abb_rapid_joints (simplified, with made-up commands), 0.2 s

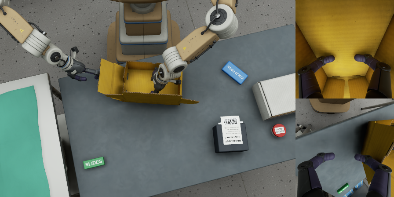R joints 84 55 -100 107 -49 3 57, 398 -226 63, 15 47 -87, 8 87 49, 47, tips 0 -32 130, 0 31 130. L joints 89 1 -119 69 -48 14 -22, 420 31 3, -3 -26 -97, 100 -10 -1, 46, tips 0 31 130, 0 -32 131. Torso joints 515. Base. Camera 789 1 1280, -24 1 -97, 3 100 0
T_ROB_R: MoveAbsJ [84.1,55.4,-99.9,107.4,-48.5,2.7,56.5], v10, fine, tool0;
T_ROB_R: g_MoveTo 46.5;
T_ROB_R: Set_thumb [0.0,-32.0,130.1];
T_ROB_R: Set_index [0.0,31.1,130.5];
T_ROB_L: MoveAbsJ [89.2,0.9,-118.6,69.5,-48.2,14.2,-22.0], v10, fine, tool0;
T_ROB_L: g_MoveTo 46.2;
T_ROB_L: Set_thumb [0.0,30.8,130.2];
T_ROB_L: Set_index [0.0,-32.0,130.6];
Set_torso [515.2];
Set_base [0.0,0.0,0.0];

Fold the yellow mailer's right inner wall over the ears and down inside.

T_ROB_R: MoveAbsJ [86.0,51.5,-97.3,110.2,-50.5,0.4,63.6], v300, fine, tool0;
T_ROB_R: g_MoveTo 46.4;
T_ROB_R: Set_thumb [0.0,-32.1,130.6];
T_ROB_R: Set_index [0.0,31.4,130.5];
T_ROB_L: MoveAbsJ [88.1,0.9,-119.1,69.1,-47.4,13.3,-22.2], v30, fine, tool0;
T_ROB_L: g_MoveTo 50.1;
T_ROB_L: Set_thumb [0.0,31.8,131.8];
T_ROB_L: Set_index [0.0,-34.2,134.4];
Set_base [0.1,0.0,0.0];
